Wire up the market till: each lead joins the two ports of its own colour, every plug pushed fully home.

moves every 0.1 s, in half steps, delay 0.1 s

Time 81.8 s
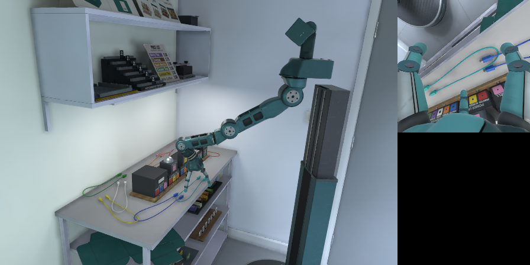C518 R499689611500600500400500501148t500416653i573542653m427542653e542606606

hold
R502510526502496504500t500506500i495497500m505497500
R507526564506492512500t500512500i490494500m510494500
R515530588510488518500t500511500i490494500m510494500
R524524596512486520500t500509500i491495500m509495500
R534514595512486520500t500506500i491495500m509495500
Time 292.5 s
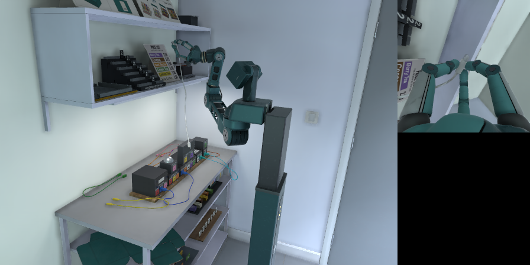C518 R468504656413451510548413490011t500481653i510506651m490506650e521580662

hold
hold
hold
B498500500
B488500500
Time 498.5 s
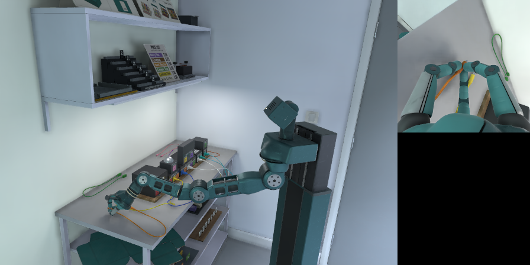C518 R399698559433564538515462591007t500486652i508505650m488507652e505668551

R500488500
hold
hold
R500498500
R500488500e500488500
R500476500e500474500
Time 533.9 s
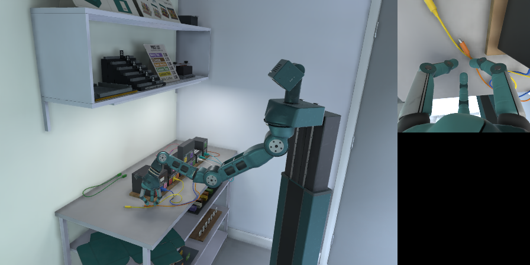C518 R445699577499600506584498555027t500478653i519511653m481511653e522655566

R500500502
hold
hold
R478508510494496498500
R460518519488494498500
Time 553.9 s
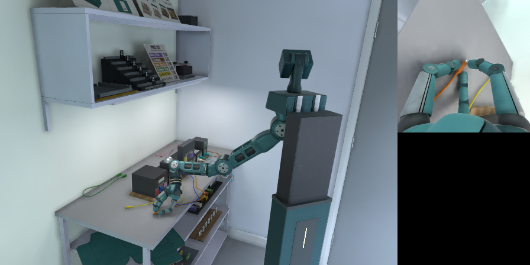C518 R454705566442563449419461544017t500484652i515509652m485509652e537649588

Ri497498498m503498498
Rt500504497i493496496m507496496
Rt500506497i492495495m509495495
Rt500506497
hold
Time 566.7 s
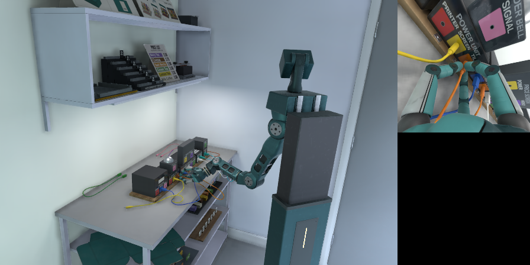C518 R480700652413532538520453586005t500489650i509505650m490506651e578672597

Rm526483479
Rm526483480
R488500504m526483480
R486500506m526483480
R484500506m526483480
R484500506t499522486m526483480
Rm526483480
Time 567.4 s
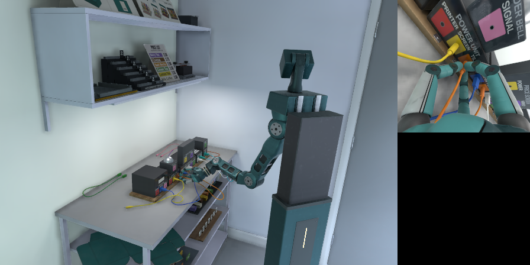C518 R479699652414533538520453586005t500489650i508505650m490506650e577672597

Rm526483480
Rt499522486m526483480
R484502506t499525483i472484476m530480475
R482502508t499528480i468482471m533479470
R478502508t499529479i468481470m534478468
Rt499529479m534478468
R486502506t500528480i467481468
hold
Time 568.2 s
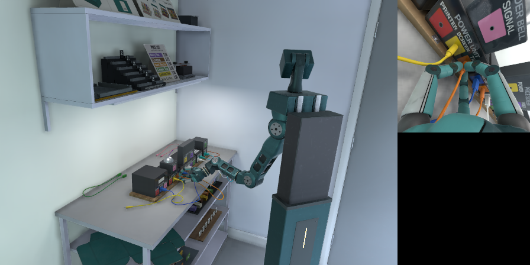C518 R478699653413532538521453586005t500489650i508505650m490506650e576672598

hold
R492500502
R498500500t500523484i472484475m530483474
R500500500t500508494i488493491m514492490
Rt500493501i506504501m496502500
R504500496t500489502i511506502m491505502
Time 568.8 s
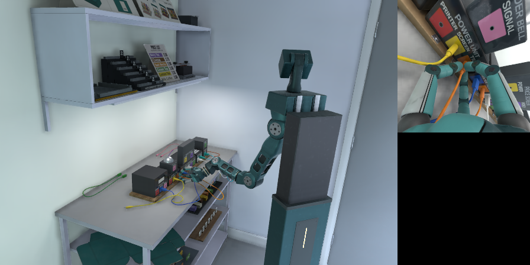C518 R479699653413532538520453586005t500488650i508505650m490506650e577672597

R510500494t500488503i512507503m490506503
R522500488t500493502i508505502
R536498483t500499501i503502501m497502501
R554492477t500501500m501500500
R566482471i499500500
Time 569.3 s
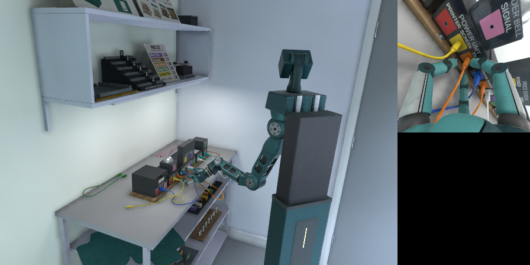C518 R483699650413533538520453586030t500477653i520512652m480512653e581674594

R567460469
R558444473
R534460485
R510486494
hold
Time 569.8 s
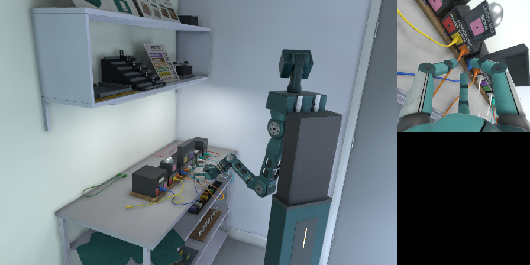C518 R499690643414533538520453586028t500478653i520511652m481511652e591677585

hold
R528480476t500501500
R559460451
R571454441
R567458445
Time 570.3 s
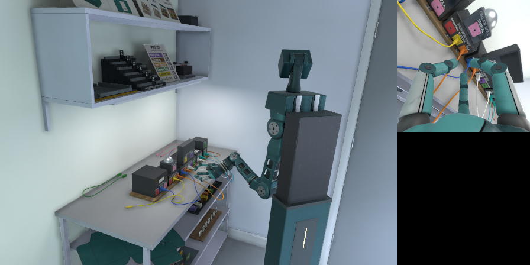C518 R505685638413533538520453586027t500478653i520511652m481511652e595678580

R541474467
hold
hold
hold
B500500501
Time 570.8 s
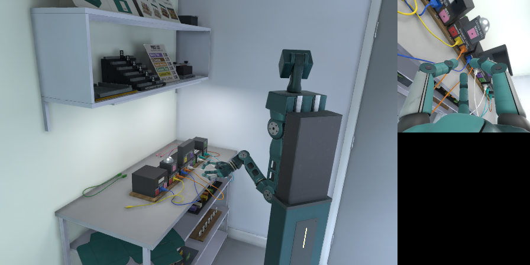C518 R514680631413532538520453586027t500478653i520511652m481511652e600678572

B500500510
B500500526
R498500498 B500500543
B500500556
R498500498 B500500563
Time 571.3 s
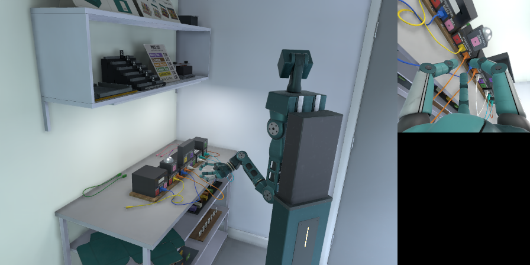C518 R509680624411532532514453587027t500479653i520511652m481511652e599678572

B500500564
B500500558
B500500546
B500500531
B501500514
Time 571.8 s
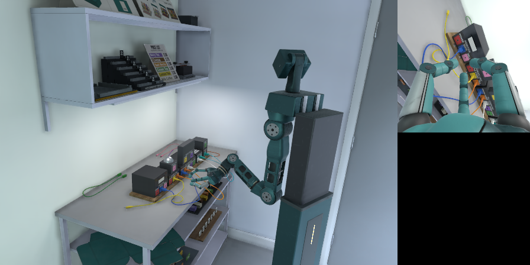C518 R496680600406532511495453588027t500479653i520511652m481511652e595678570

R502500502 B508500502
B521500498
B536500499
B547500500
B553500500
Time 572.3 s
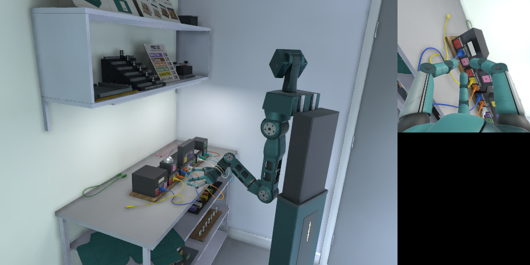C518 R489679606406532509493453588027t500479653i520511652m481511652e586678580

B554500500
B548500500
B537500501
B521500501
B507500503
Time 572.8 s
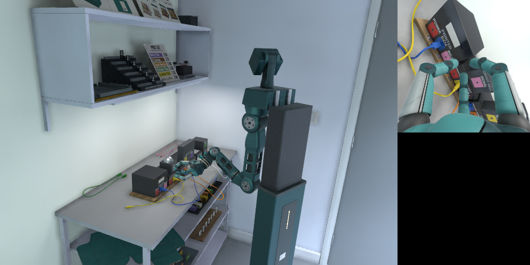C518 R473680626406533509492453588027t500479653i520511652m481511652e573678597

B500500511
B498500526
B499500541
R496502502 B500500553
B501500562
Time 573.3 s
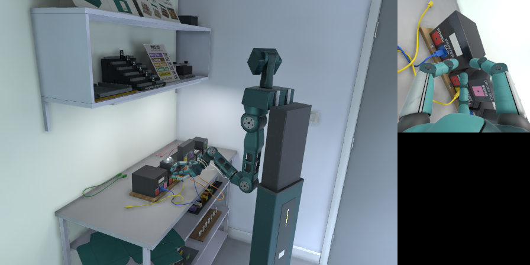C518 R470679618405532502486453587027t500479653i520511652m481511652e571678597

B500500569
B500500571
R502498496 B500500570
B500500565
B500500557
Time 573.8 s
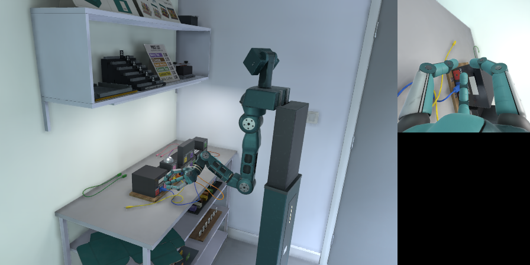C518 R464679585409532476462453580027t500479653i520511652m481511652e567678593

B500500546
R500500502 B500500533
B500500518
R500500502 B504500506
B515500500
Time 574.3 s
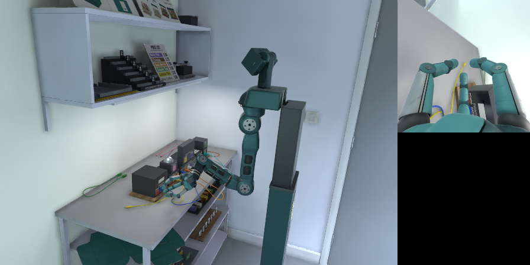C518 R465680569413532464452453574027t500479653i520511652m481511652e566678591

B528500499
B534500499
B528500499
R498500502 B513500499
hold
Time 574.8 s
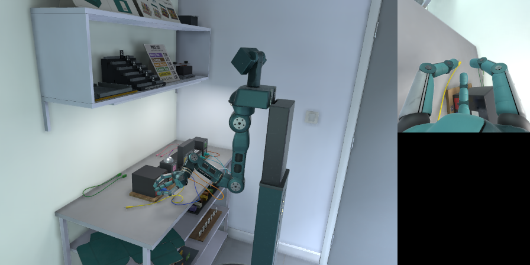C518 R451680576413533464452454574027t500479653i520511652m481511652e553678597

hold
hold
hold
hold
hold
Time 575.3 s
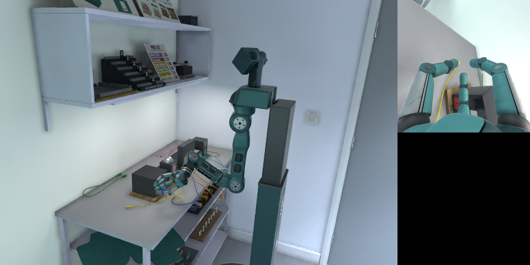C518 R453679575412532464452453574027t500479653i520511652m481511652e554678597

hold
hold
hold
R478494496512492504500
R458486491524484510500
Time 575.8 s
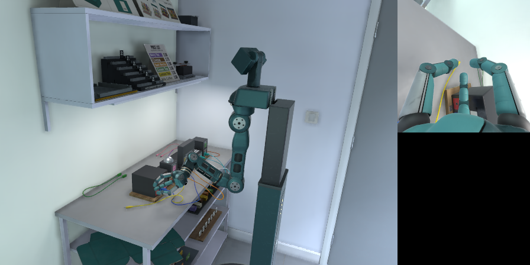C518 R452679575413532464452452573027t500479653i520511652m481511652e552678597

R452484491528480512500
R452484495530480512500
R452484501530480512500
R454486507528480512500
R452488513526478512500
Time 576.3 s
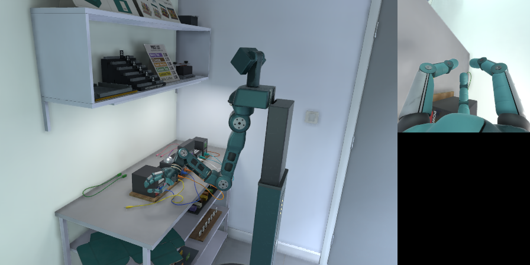C518 R440675574416533457448431550027t500479653i520511652m481511652e537677599

R452488517528478512500
R452490519528480512500
R454490519526480512500
R454490521526478512500
R454490521528478510500
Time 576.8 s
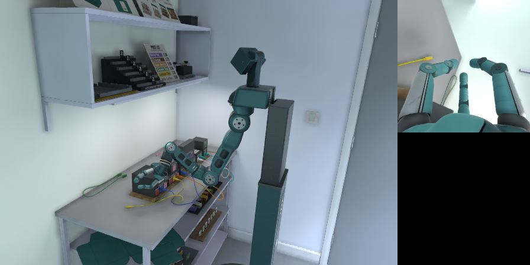C518 R427672578421535449450416520027t500479653i520511652m481511652e520672602

R454490523528478510500
R454490523526478512500
R456490523526478512500
R458490523526476510500
R458490523526476510500
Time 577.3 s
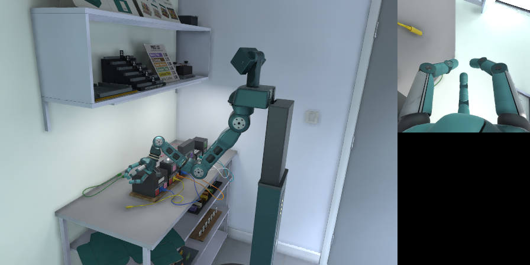C518 R414670585430541441460410484027t500479653i520511652m481511652e502661606

R458490525526476510500
R460490527524476510500
R462490529524476508500
R465492531526476508500
R469496536526476508500
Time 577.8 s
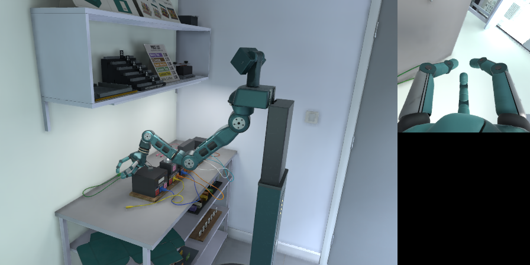C518 R404668591440548436474413458027t500479653i520511652m481511652e492652609

R475500540526476508500
R481502544526476508500
R485504548526476508500
R489504548526476508500
R491504548526476508500
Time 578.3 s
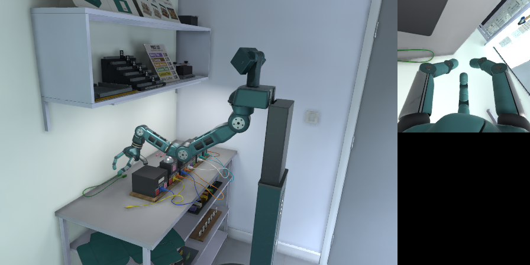C518 R398668602452560436494425434027t500479653i520511652m481511652e485643613

R493504548528476506500
R495502548528476506500
R495502546528478506500
R497502546528478506500
R497500546528476506500
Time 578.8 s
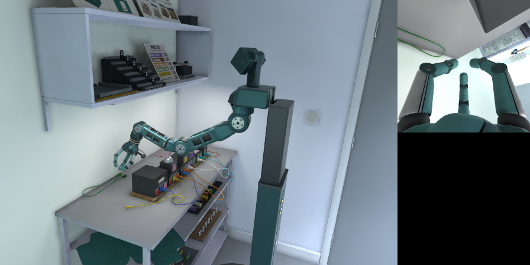C518 R396670616462573443516444419027t500479653i520511652m481511652e482637617

R497500546528478504500
R497500546528478504500
R497498546528476504500
R497500546528478502500
R495500546528478502500
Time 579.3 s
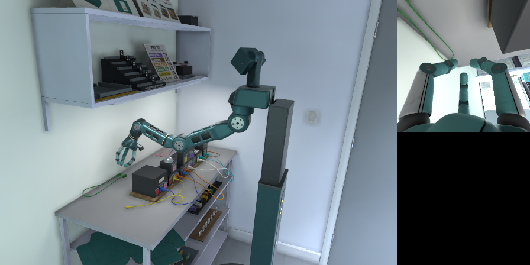C518 R395670630471586458540470413027t500479653i520511652m481511652e480632620

R495498546530478502500
R493498546530478502500
R493498546528476500500
R493498546528476498500
R491498546528478500500
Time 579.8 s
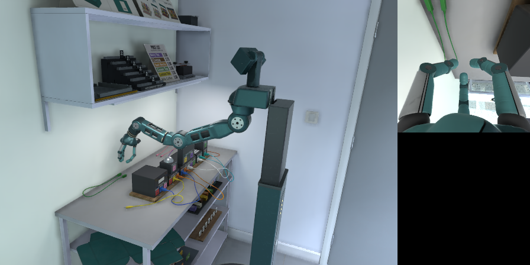C518 R394670644477594476559494419027t500479653i520511652m481511652e479627623

R491498546528478500500
R491500546530478498500
R491500546530478498500
R489498546530478498500
R491498546528478498500
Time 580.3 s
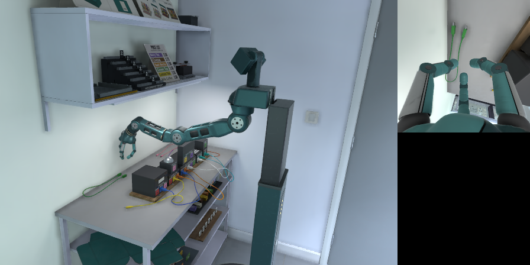C518 R392670656481598496573512433027t500479653i520511652m481511652e478624624

R491498542526480498500
R494498526516488500500
R498500508
hold
hold
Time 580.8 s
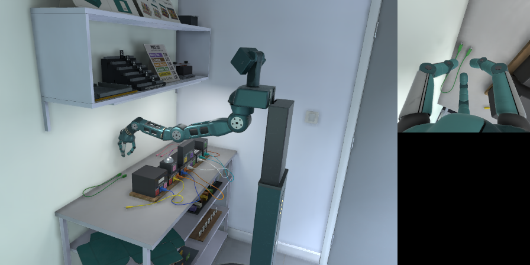C518 R390669665481598512582522447027t500479653i520511652m481511652e477621626

hold
R500508500e502512498
R500522500e500524498
R500536500e500538498
R500544500e500546498
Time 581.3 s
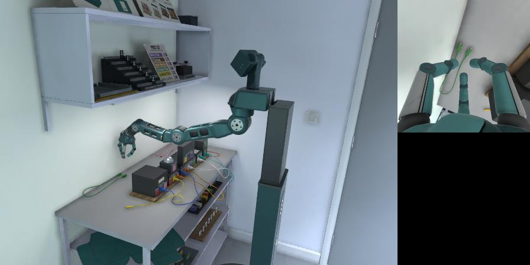C518 R390673665481598512582522447027t500479653i520511652m481511652e477624626

R500554500e502550498
R500558500e502548498
R500552500e500546498
R500544500e500544498
R500540500e500542500
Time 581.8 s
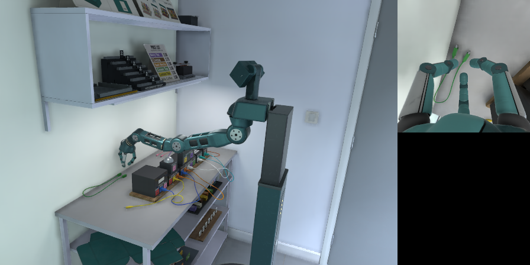C518 R390687665481598512582522447027t500479653i520511652m481511652e477637626

R500538500e500542500
R500542500e500544500
R500538500e500544500
R500528500e500540500
R500514500e500524500
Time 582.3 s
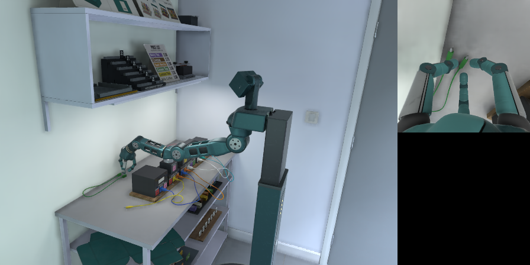C518 R390699665481598512582522447027t500479653i520511652m481511652e477651626

hold
R500498500502500500500
hold
hold
R496512494
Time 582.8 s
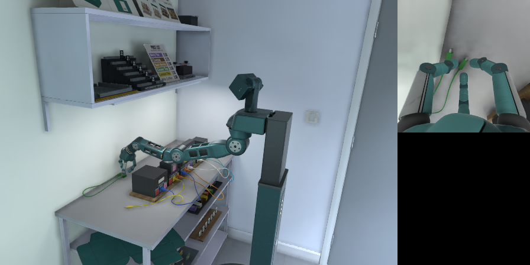C518 R390699665481597512582523447027t500479653i520511652m481511652e477652625

R494522488
R494528490
R498530496
R500524498
R500516500
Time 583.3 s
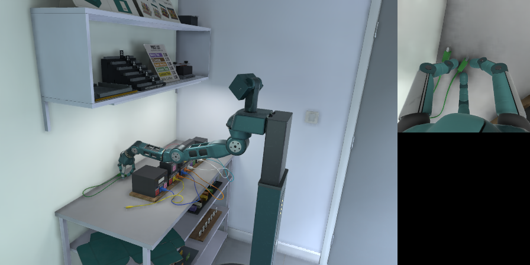C518 R389706663481597512582523447027t500479653i519511652m482511652e477651624

R500510500
hold
Ri500500501
Rt500503500i499499501m501499501
Rt500505500i494496501m503498501
Rt500505500m504498500
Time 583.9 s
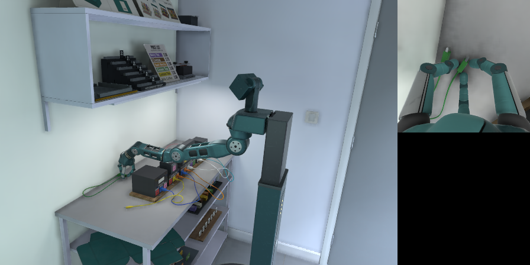C518 R389706663481597513582523447024t500480653i518511652m482510652e476651624

R500510502t500505500m504498500
Rt500501500i499500500m504498500
Rt500503498i497498498m503498498
Rt500507496i493496496m507496496
Rt500510495i489494494m509494495
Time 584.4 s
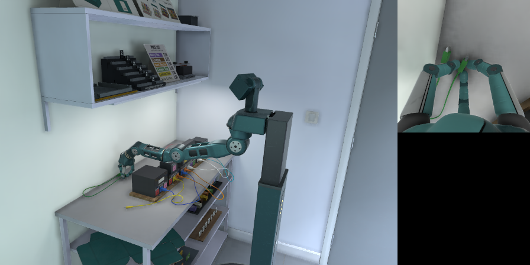C518 R389706663481597512582523447014t500483652i512507651m487508651e476650624

hold
Ri492495496
hold
R500504502i494496497m507495496
hold
R500504504
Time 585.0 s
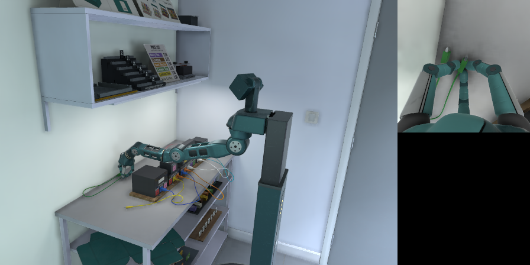C518 R389706663481597512582523447012t500484652i511506651m487507651e476650624

hold
Ri494495497m507495496
R500504502i494495497m507494496
R500498502i494495497m507494497
R500492502i494495497m507494497
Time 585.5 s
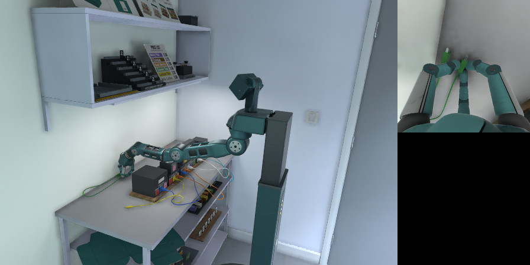C518 R389706663481597512582522447012t500484652i511506651m487507651e476650624

R500480502t500508497i496496498m505495497
R500468502t500507497i498497498m503495497
R502452500i498497498m503495497
R502442500i499497498m503495497
R500460500i498497499m503495498
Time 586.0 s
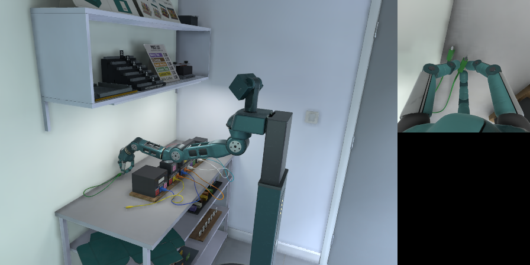C518 R389697663481597512582523447012t500484652i511506651m487507651e476650625

Rt500508497i498497499m503495498
Ri498497499m503495498
Rt500508496i498497498m504494497
Ri498497498m504494497
R500492500496502502500i499497498m504494497
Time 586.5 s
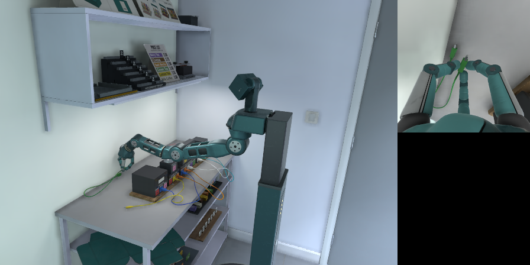C518 R389694663481597512582522447012t500484652i511506651m487508651e476649625

R500462502482506504500i499497499m503494498
R500432504470508508500i499497499m503494497
R502420504466508507500t500509496i498496499m504494497
R506420502464510507500t500508496i499497499m503494497
R510420500464510507500i499497499m503494497
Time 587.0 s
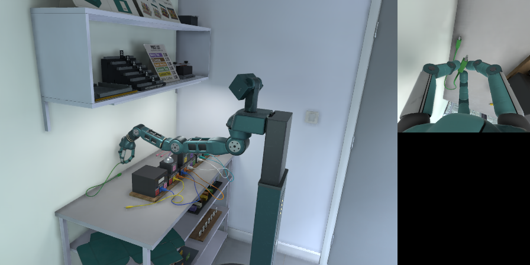C518 R389680663476597492577514438012t500484652i511506651m487508651e476640630

R514424498464508507500t500508497i499497499m503494498
R518426496464508507500i499497499m503494498
R524428496464508505500i499497500m503494498
R530434492464508505500t500509496i499497499m503494497
R538442491462508503500i499497499m503494497
